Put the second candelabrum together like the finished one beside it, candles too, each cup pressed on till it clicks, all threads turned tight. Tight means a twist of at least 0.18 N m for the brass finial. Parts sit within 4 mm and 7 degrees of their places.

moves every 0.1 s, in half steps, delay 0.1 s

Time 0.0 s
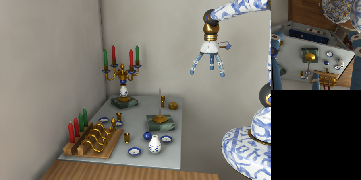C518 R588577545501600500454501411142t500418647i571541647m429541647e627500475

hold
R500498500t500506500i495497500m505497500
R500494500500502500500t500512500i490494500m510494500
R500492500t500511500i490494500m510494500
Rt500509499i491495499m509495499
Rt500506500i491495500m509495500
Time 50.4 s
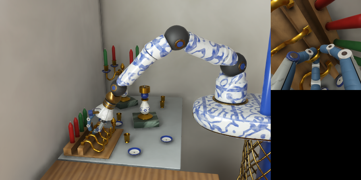C518 R448637516450586509475475593007t500494646i516509647m492505647e539530495

R502498499
R502484499t500504498i490495496
R502470499m509497495
R503454501
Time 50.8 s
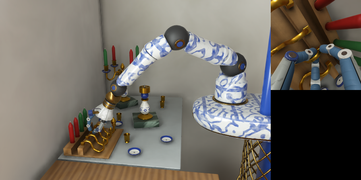C518 R447636516450586509474475593005t500494645i516508647m493503647e540529494

R502446503500498500500
R508434509501480497500
R515424517501460497500
R521426525501440497500
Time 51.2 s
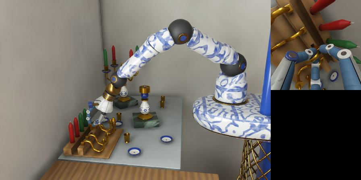C518 R449624516450586505466475590005t500494645i516508647m493502647e544518501

R523438528501428497500
R523446531501422497500
R523450531501420497500
R525452532501420497500
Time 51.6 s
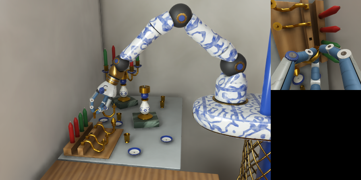C518 R454612522455587482426475562005t500494645i516508647m493502647e547508523

R528454532500420496500
R530456536501420497500
R531460537502418496500
R530462536503418498500
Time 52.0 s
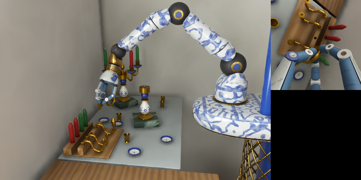C518 R460603528473588462404476512005t500494645i516508647m493502646e547509536

R530464536503420498500
R531466537502420499500
R534468538503420498500i490495495m510498495
R536470537504418500500
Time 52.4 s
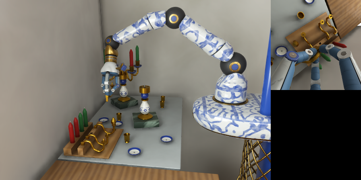C518 R468595535498590456412477458005t500494645i516508647m493502646e543515543

R536470537503418501500
R537472539503418501500
R538474538503418501500
R540476537504418502500
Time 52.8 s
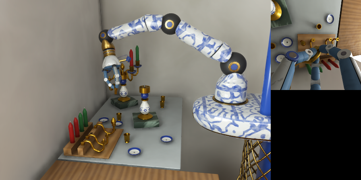C518 R476589543522591464450479416005t500494645i516508647m493503647e540521545

R541478539504418502500
R541480539504418502500
R542482540504418502500e516472484
R546486543502420503500e528458484
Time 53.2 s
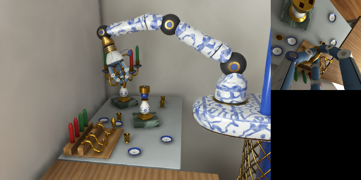C518 R484585552536592483505480402005t500494645i516508647m493503647e542518544

R550490545502426503500
R550502545501446502500
R541512539501468502500
R523510524500486500500
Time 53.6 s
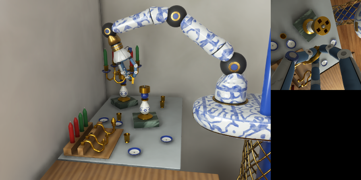C518 R495585562538592500547481414005t500494645i516508647m493503647e549509543

hold
R500498500502500499500
Rt500503499i489495494m509499496
R503500501503500501500
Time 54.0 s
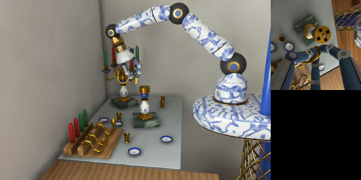C518 R496585563538592502551481416005t500494645i516508647m493503647e549508544

R510502506511502496500
R521506508520506491500
R523512507516504488500
R521518504506502487500
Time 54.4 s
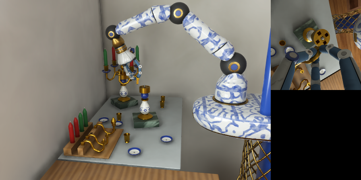C518 R499587565542590509548487413005t500494646i516508647m493503647e549508541

R513518502
R506516499500500496500
R503516498
R502518499
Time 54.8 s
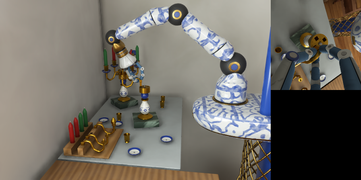C518 R502590565547587510547485413005t500494646i516508647m493503647e547510541

R500512500
hold
hold
hold
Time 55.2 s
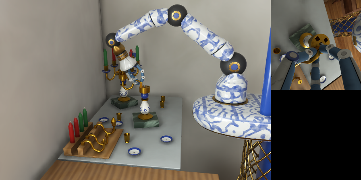C518 R502592565547587510547485413005t500494646i516508647m493503647e547510542

R501504502498502501500
R501510502
R499516503
R498514501
R500510500
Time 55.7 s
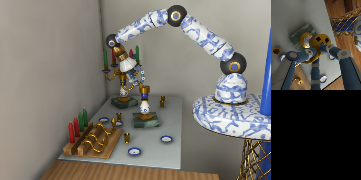C518 R502595565547588509546484413005t500494646i516508647m493503647e546511542

R500502500499500503500
hold
hold
R501500502t500502499i492496496m507499497
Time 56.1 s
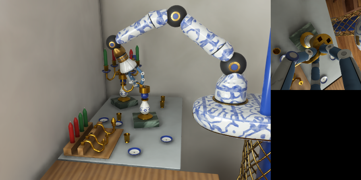C518 R502596565547588509546484413005t500494646i516508647m493503647e547511542

Rt500501500i497499499m502500499
Rt500499500i501500500m499500500
Rt500499500i501501500m499501500
Rt500498500i502501500m499501500
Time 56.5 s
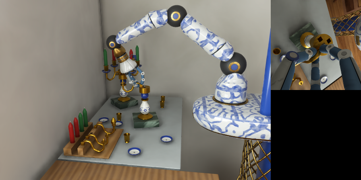C518 R502596566546588509546484413007t500493646i516508647m491503647e547511542

R502500499t500497499i503502500m499502499
Rt500492500i506503500m494504499
Rt500486501i511507500m488509499
Ri508505500
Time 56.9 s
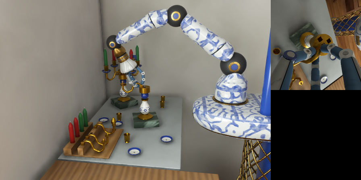C518 R502596565546588509546484413017t500487646i520511646m488506646e547511542

Ri503502500m494505500
Ri498499500
Rt500499500i496498500m501500500
Ri496498500
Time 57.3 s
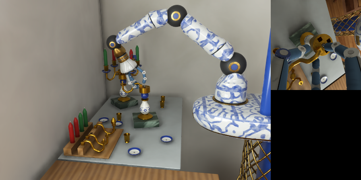C518 R502596565546588509547484413033t500478647i525514646m479512646e547511542

Ri496498500
R500496500
R500474500
R499450498
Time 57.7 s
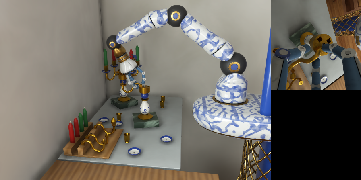C518 R502595565546588509546484413030t500477647i521512646m480512646e547510542

R491442489503504501500
R481450476506514503500
R468472456515534514500
R460492443525554523500
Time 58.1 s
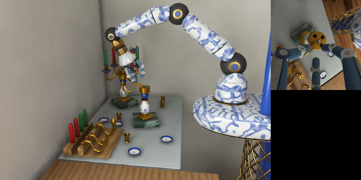C518 R499585562545589509540489409030t500477647i520511646m480512646e548508539

R458508439528568528500
R460516443527574531500
R463522448525576532500
R465524448522578534500
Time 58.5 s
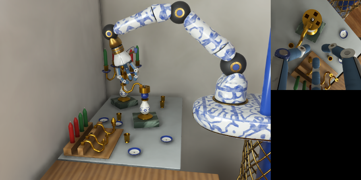C518 R490587550530595509493512401030t500477647i520511646m480512646e549506531

R465528448517580534500
R466530450515580533500
R465530451511580531500e507494457
R465530451507580533500e506496455
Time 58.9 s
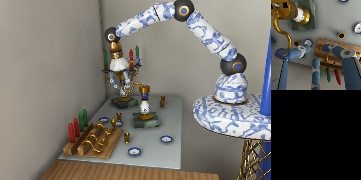C518 R482593539512599510438515423030t500477647i520511646m480512646e551504523

R467532452503582533500e507496457
R468534454499582533500
R467536452496580533500
R467538452494580534500
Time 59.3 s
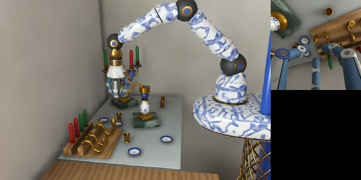C518 R474600529495599510404497471030t500477647i520511646m480512646e552504514

R468538454490580534500
R468538454485580534500
R469540455480580533500
R468540454478578534500
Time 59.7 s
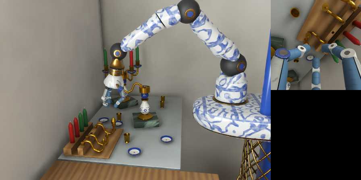C518 R467608519476597510408474529030t500477647i520511646m480512646e552507505

R469542455475576533500
R468544454471576533500
R467548452468572533500
R465550451467566531500
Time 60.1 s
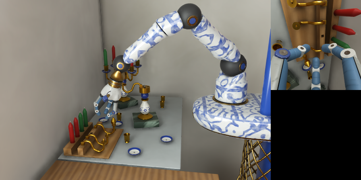C518 R460617510460591510445467577030t500477647i520511646m480512646e551513494

R469552455476546523500
R475548466486526513500
R486530480494510506500
hold
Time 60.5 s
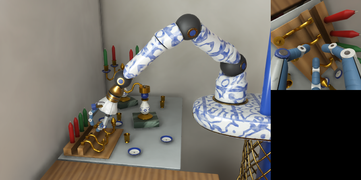C518 R453627502451586511474474593030t500477647i520511646m480512646e548522487

R501500497
hold
R496504500
R480524502
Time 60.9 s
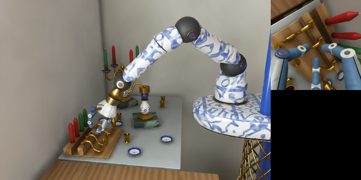C518 R453627501450586510475474593030t500477647i520511646m480512646e547522487

R465546504
R462550506
R469540506
R484520505
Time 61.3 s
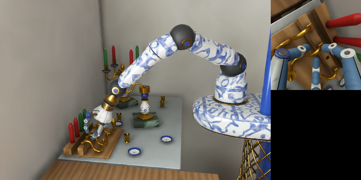C518 R446635502450586510475474593030t500477647i520511646m480512646e541532488

hold
R500500500
hold
Rt500503500i498499500m501499501
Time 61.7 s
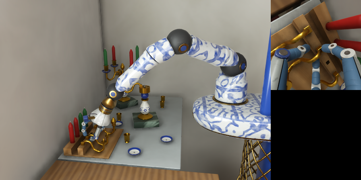C518 R445637502450586510475474593030t500477647i520511646m480512646e540533489

Rt500505500i496498500m503498501
Rt500505500m504497500
Rt500505500i496498500m505497500
Rt500505500i496498500m505497500
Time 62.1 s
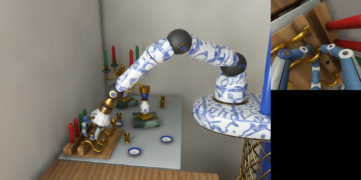C518 R445637502450586510475474593021t500483647i517510647m484509647e540533489

Rt500505500i499500500m505497500
Rt500505500m505497500
Rt500505500m505497500
Rt500505500m505497500
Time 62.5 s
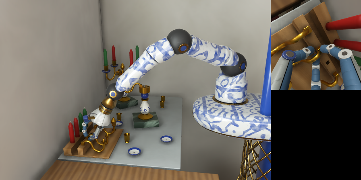C518 R445637502450586510475474593012t500489647i517510647m489506647e540533489

Rt500505500m505497500
Rt500505500
Rt500503498i495497498m505497497
Rt500505496i490494495m509495493
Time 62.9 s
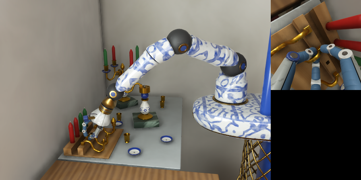C518 R445637502450586510475474593007t500494647i517510647m492505648e540533489

hold
R500496500t500502498i493496497m506497496
R502484499t500503498i490495496m508496496
R502468499
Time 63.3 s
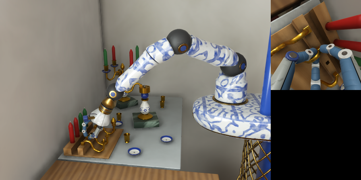C518 R445636502450586510475474593006t500494645i516508647m492503646e541533489

R503454501t500504498i491496496m508497496
R505446504
R523438519499500498500m508498496
R545428538498498497500
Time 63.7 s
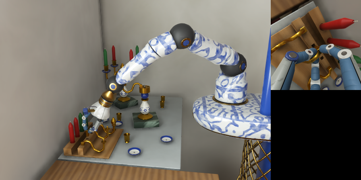C518 R447626503450586510474474593005t500494645i516508647m493503646e544525490

R567422556500496496500
R580422566500492493500
R586428572500490493500
R588432576499490491500
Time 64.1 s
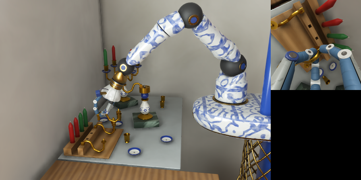C518 R462611516452588507469476592005t500494645i516508647m493503646e555505502

R592436578499492491500
R591440577499492491500
R595442579499492491500
R593444580499492491500m508499496
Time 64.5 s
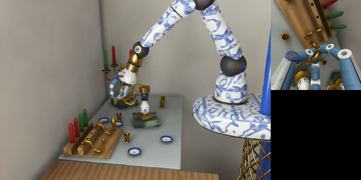C518 R482598532456590503462478590005t500494645i516508647m493503646e571490515

R595448579499490491500
R596452581500490493500
R597456582502490492500
R598460584501492490500
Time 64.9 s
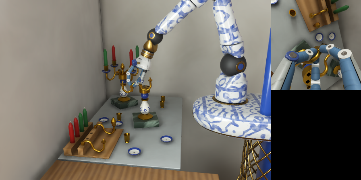C518 R501588548460592500455480587005t500495645i516508647m493503646e589483526

R598470584499492491500
R596480581500494493500
R577494564501496495500
R555506547
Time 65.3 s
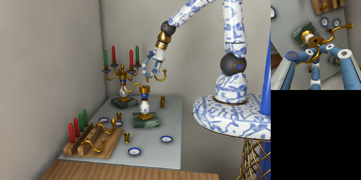C518 R521583563463593499450482585005t500495645i516509647m493503646e603481531

R527510526
hold
R501500502
hold
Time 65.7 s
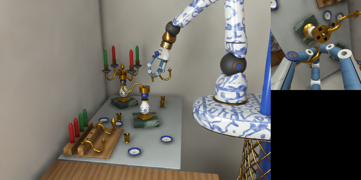C518 R524585567464593499450482585005t500495645i516509647m493503646e604481531

R499500498
R488504491493500504500
R478510483485502511500
R474516487489502513500i491495495m508500496
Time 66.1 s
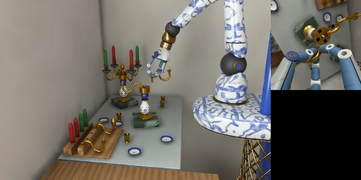C518 R522586565461592494451485586005t500495645i516509647m493503646e601481531

R478518494496502514500
R487518501
R494516501500500504500m508500497
R498518501
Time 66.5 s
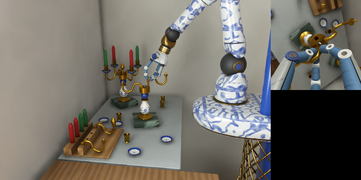C518 R518590564455589493453483587005t500495645i516509646m493504646e597482531

R500518500
hold
R501504502
hold
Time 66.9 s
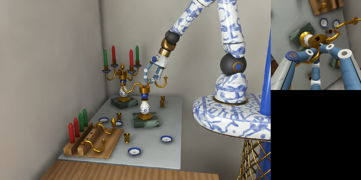C518 R518592564455589493453483586005t500495645i516509646m493504646e594482531

hold
R500498500
hold
R500500500
R500506500498496501500
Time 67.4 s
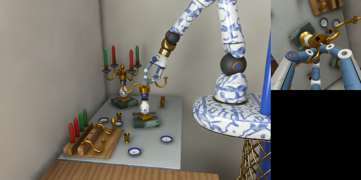C518 R518592564455589493453483586005t500495645i516509646m493504646e594482531

R498514501498492501500
R499518503498494501500
R500516500e476506495
hold
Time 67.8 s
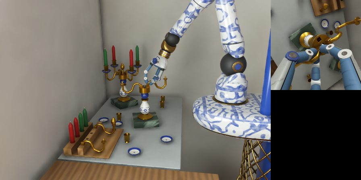C518 R518595564454588490450483585005t500495645i516508646m493504646e590483531

hold
R501500502
hold
R500500500
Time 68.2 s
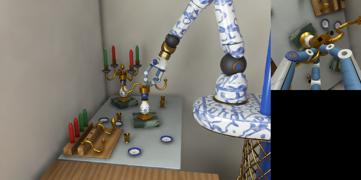C518 R518596564454588490450483585005t500495645i516509646m493504647e589483531

hold
hold
hold
hold
hold
